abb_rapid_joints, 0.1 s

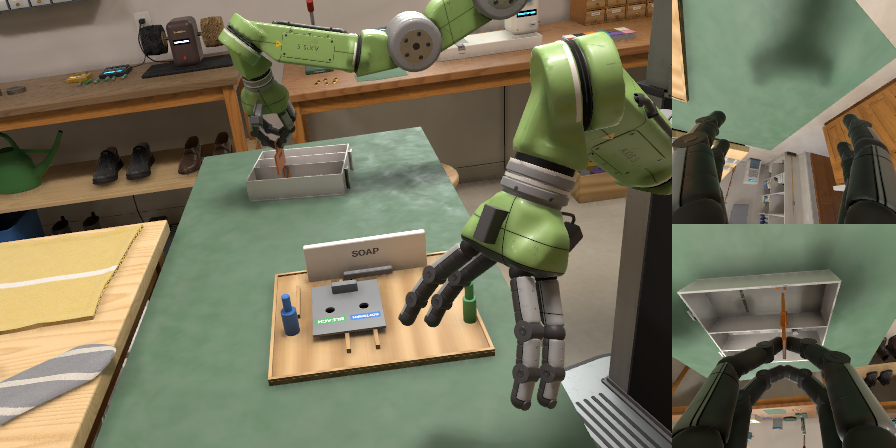R joints 17 39 14 53 102 138 131, 577 -455 124, -19 -38 -91, 89 -46 0, 0, tips 18 -6 146, 18 7 146, -18 4 145, -18 -5 144. L joints 22 9 27 91 143 120 42, 594 383 168, 48 12 -87, -24 97 0, 126, tips 18 74 147, 18 -74 146, -18 -74 146, -18 74 147. Torso joints 756. Base. Camera 817 782 551, -23 -86 -46, -94 33 -13
T_ROB_R: MoveAbsJ [16.8,39.0,13.5,52.7,101.8,137.9,130.6], vmax, fine, tool0;
T_ROB_R: g_MoveTo 0.0;
T_ROB_R: Set_thumb [18.4,-5.5,145.8];
T_ROB_R: Set_index [18.4,6.9,145.7];
T_ROB_R: Set_middle [-18.4,4.0,144.6];
T_ROB_R: Set_ring [-18.4,-4.6,144.5];
T_ROB_L: MoveAbsJ [21.8,9.0,27.0,91.3,142.9,120.4,42.2], vmax, fine, tool0;
T_ROB_L: g_MoveTo 126.1;
T_ROB_L: Set_thumb [18.4,74.1,146.9];
T_ROB_L: Set_index [18.4,-73.6,146.3];
T_ROB_L: Set_middle [-18.4,-74.0,146.4];
T_ROB_L: Set_ring [-18.4,74.0,146.6];
Set_torso [756.1];
Set_base [0.0,0.0,0.0];

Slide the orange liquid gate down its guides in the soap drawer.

T_ROB_R: MoveAbsJ [16.3,37.9,13.5,54.1,102.5,136.1,130.1], vmax, fine, tool0;
T_ROB_R: Set_thumb [18.4,33.2,114.8];
T_ROB_R: Set_index [18.4,-42.5,98.5];
T_ROB_R: Set_middle [-18.4,-41.9,99.7];
T_ROB_R: Set_ring [-18.4,41.4,100.5];
T_ROB_L: Set_middle [-18.4,-74.3,146.3];
T_ROB_L: Set_ring [-18.4,73.7,146.0];
Set_base [-0.1,0.0,0.0];
